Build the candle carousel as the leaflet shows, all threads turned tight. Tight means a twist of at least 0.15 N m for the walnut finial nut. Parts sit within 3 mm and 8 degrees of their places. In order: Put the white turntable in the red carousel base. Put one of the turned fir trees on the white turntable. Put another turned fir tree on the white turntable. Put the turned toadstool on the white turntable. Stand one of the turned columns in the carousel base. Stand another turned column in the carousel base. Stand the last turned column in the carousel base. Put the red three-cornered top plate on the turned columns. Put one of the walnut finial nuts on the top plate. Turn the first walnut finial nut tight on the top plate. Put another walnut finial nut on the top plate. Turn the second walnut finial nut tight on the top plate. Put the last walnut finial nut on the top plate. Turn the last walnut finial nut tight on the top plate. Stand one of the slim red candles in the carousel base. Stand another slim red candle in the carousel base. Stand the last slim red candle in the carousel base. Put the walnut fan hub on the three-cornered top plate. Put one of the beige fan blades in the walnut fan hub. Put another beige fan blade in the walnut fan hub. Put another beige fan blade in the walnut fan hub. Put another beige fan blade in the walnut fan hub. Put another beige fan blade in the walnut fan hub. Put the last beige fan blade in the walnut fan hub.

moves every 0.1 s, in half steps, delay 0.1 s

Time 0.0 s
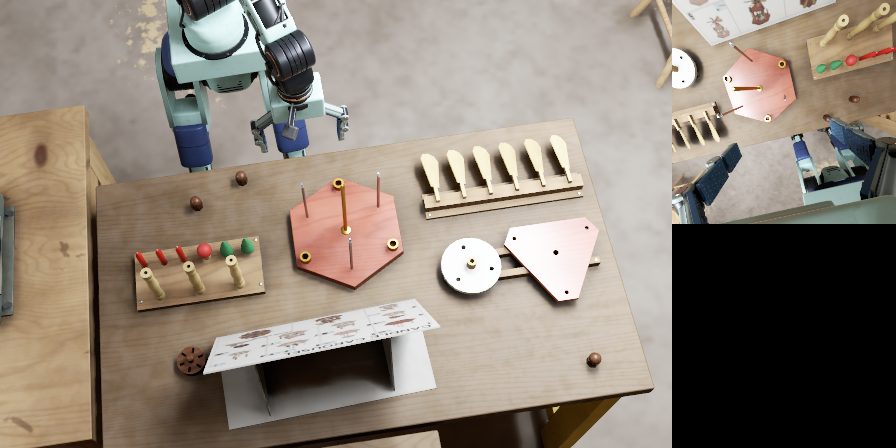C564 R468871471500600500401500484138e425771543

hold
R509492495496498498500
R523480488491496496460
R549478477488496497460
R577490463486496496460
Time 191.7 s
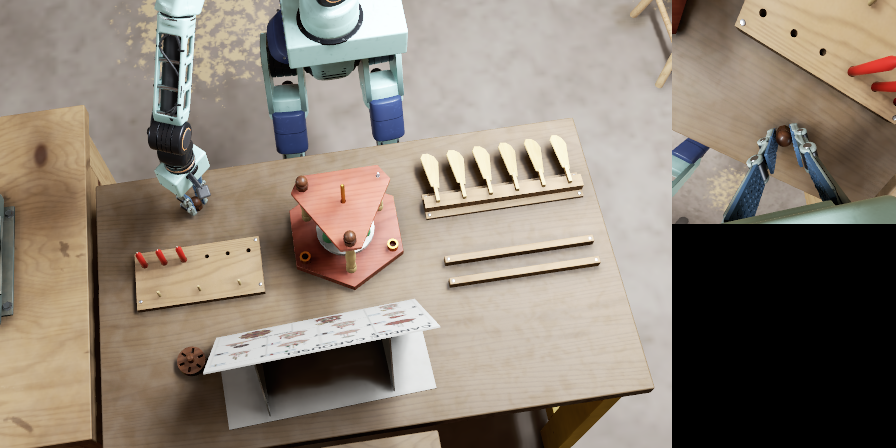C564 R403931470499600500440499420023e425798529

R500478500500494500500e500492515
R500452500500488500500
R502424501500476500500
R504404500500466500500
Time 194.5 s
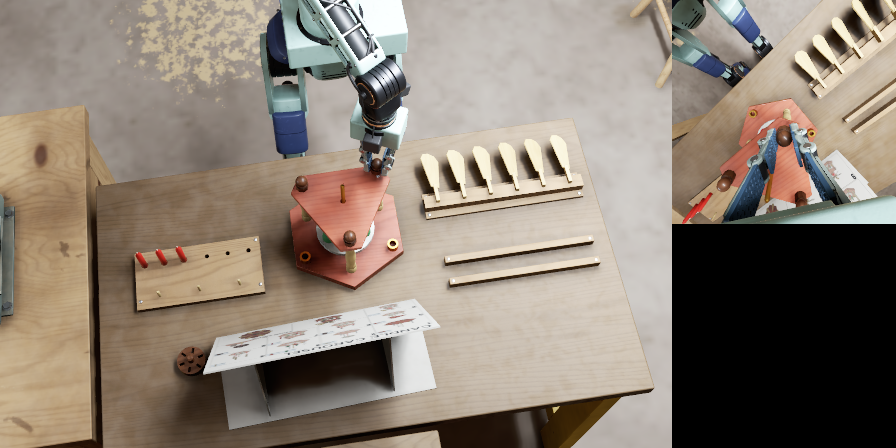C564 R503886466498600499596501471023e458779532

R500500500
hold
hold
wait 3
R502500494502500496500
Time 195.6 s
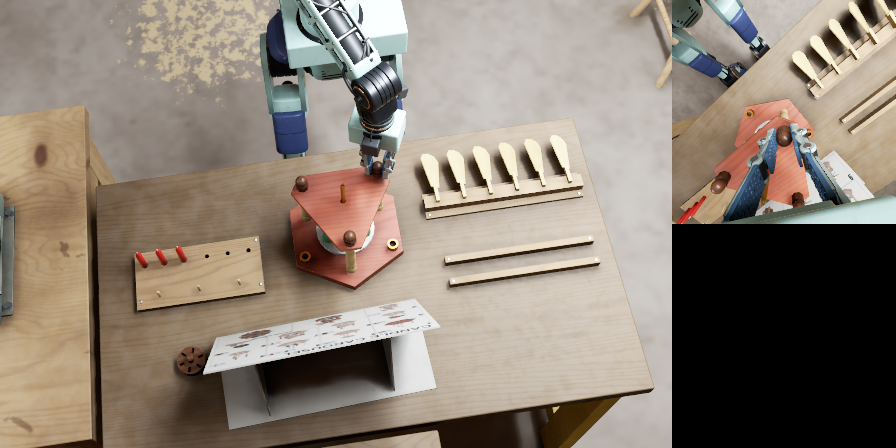C564 R504887465502600499596498470023e456779531

R500510500
R500512500
R500512500
hold
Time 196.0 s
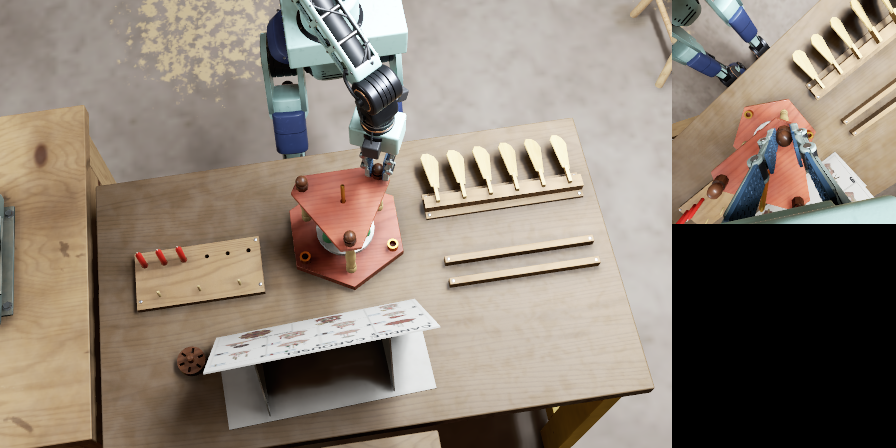C564 R504890465501600500596499471023e456780529

R500500500
hold
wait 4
R498500499501544498500
R498500499503588499500
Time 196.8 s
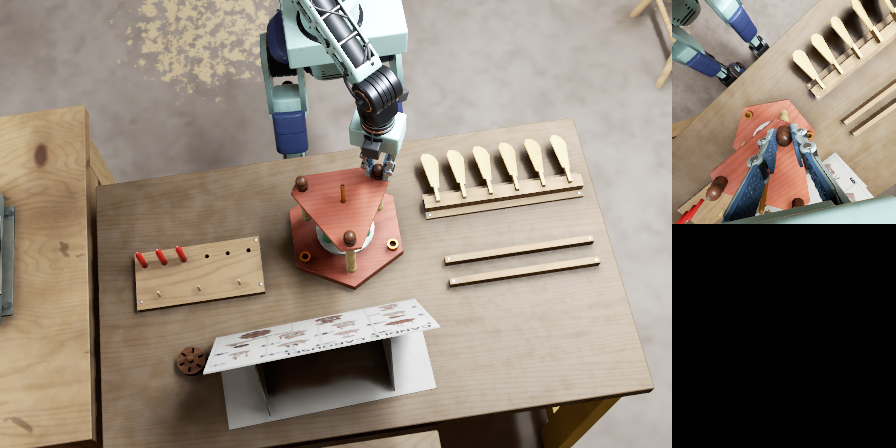C564 R504890465502600499595498467023e456780529

R500500500502606501500
R500500500500604500500
R500500500500604500500
R500500500502604501500
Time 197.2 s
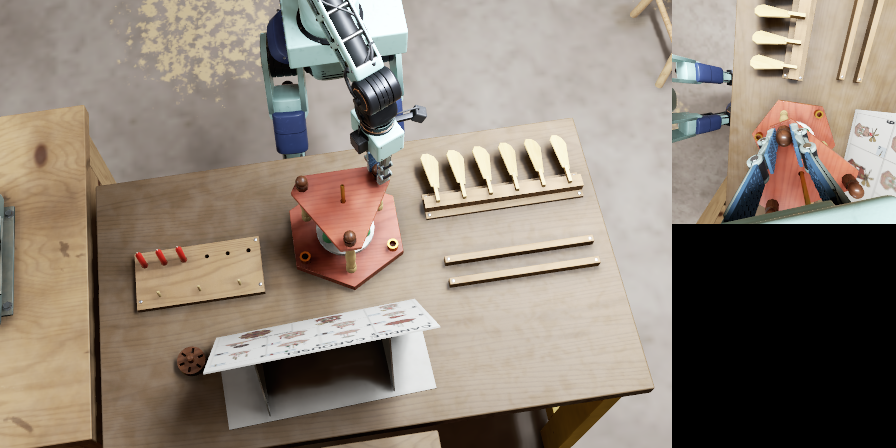C564 R504890465502600499535499406023e466776533

R500500500503604499500
R500500500503604499500
R500500500503604499500
R500500500503606499500
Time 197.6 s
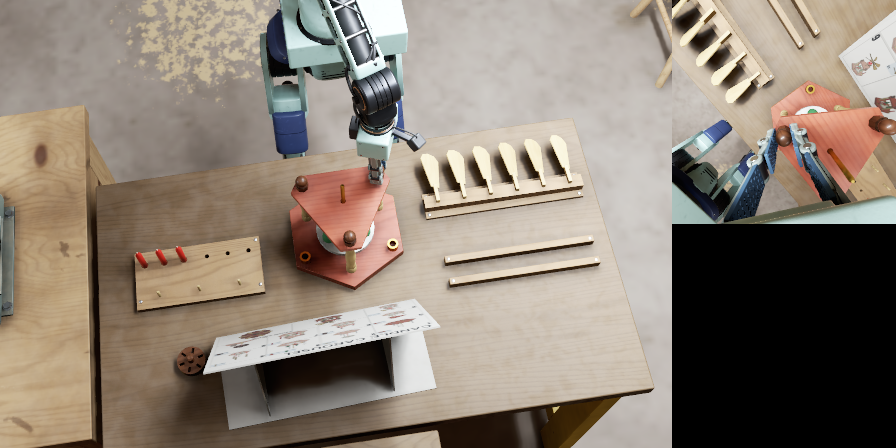C564 R504890465502600499459500409023e471775535

R500500500504606500500
R500500500504606500500
R500500500503604499500e508500501
R500500500503604499500
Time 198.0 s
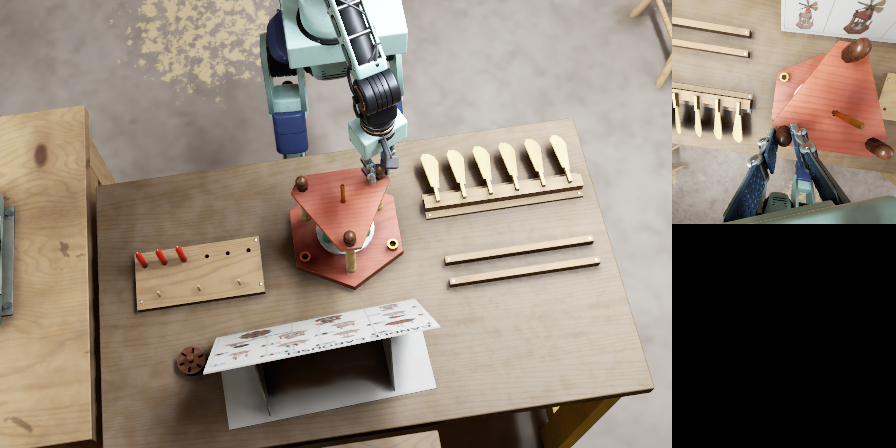C564 R504890465501600500407501464023e475774536

R501500498503606499500
R501500498503604499500
R501500498503604499500
R501500498503606499500
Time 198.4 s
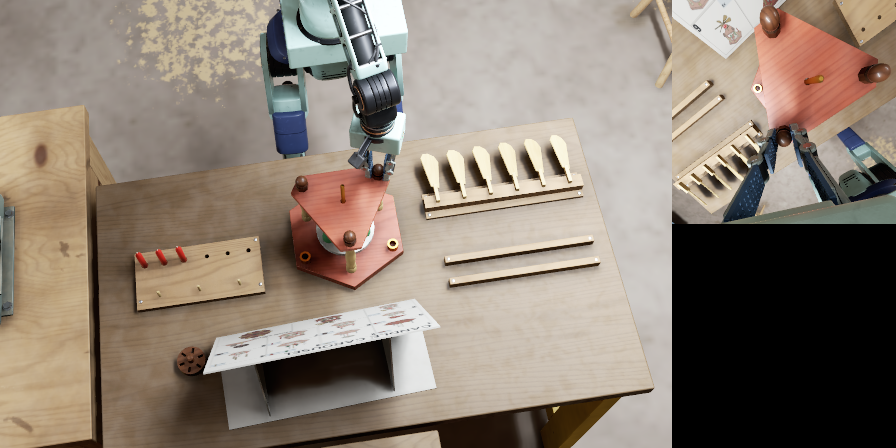C564 R504890465501600500409501542023e477774536

R501500498501604498500
R501500498500604500500
R501500498502604501500
R501500498503604499500
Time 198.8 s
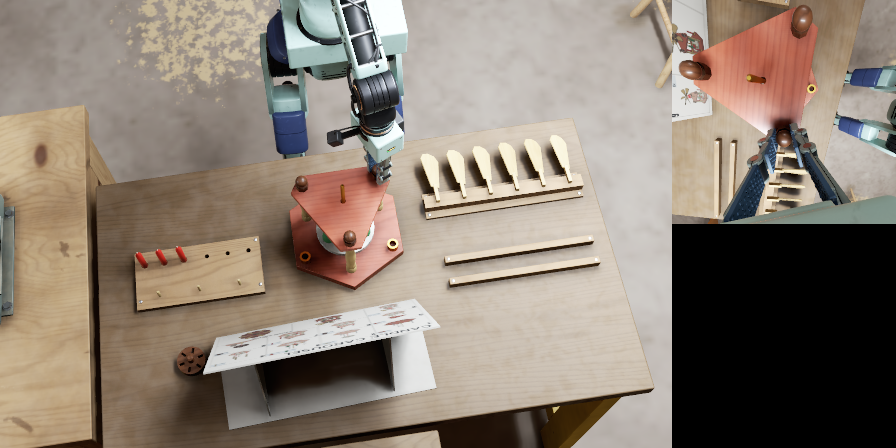C564 R504890465502600500465501594023e480774537

R501500498503606499500
R500500500502604501500
R500500500504606502500
R500500500504598500500
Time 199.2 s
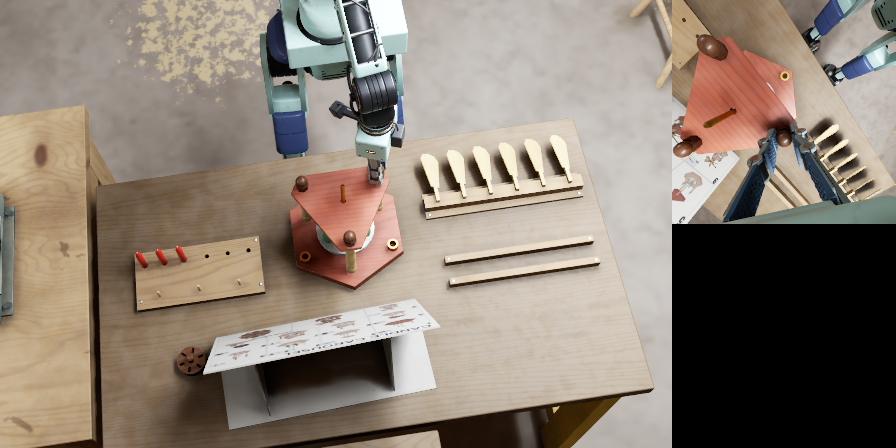C564 R504890465502600500541500591023e482774538

R501500498503562499500
R501500498503522499500
hold
hold
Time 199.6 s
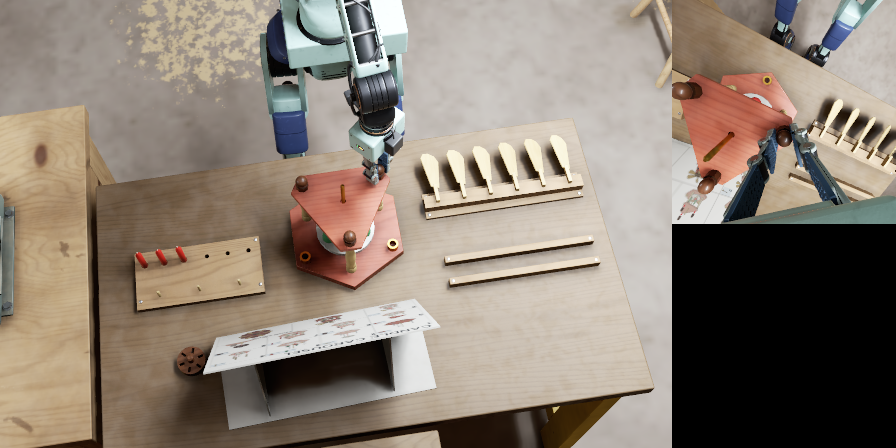C564 R504890465502600500565499576023e483774538

R500500500500500500511
hold
hold
hold
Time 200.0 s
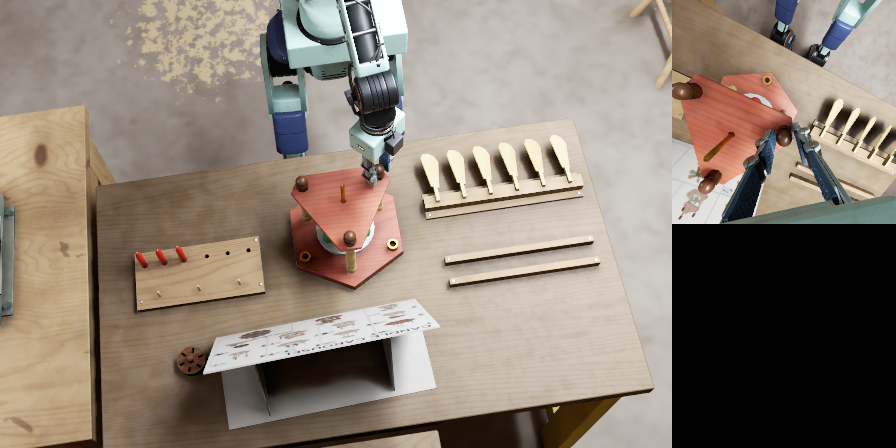C564 R504890465501600500565499576034e483774538

R500500500500492500500
R500500500500456500500e489500495
R500500500498418499500
R498500499498400499500
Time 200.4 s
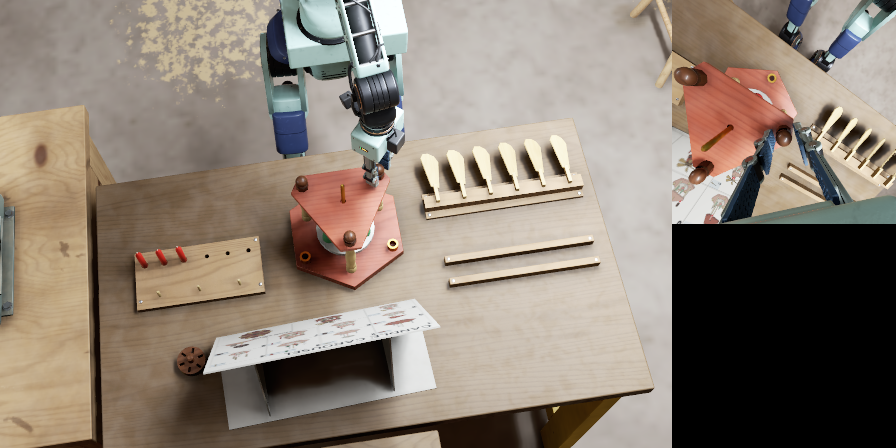C564 R504890465502600500546499589034e482774538

R502498501498396499500
R502498501499396502500
R498498499497396501500
R498500499498394499500
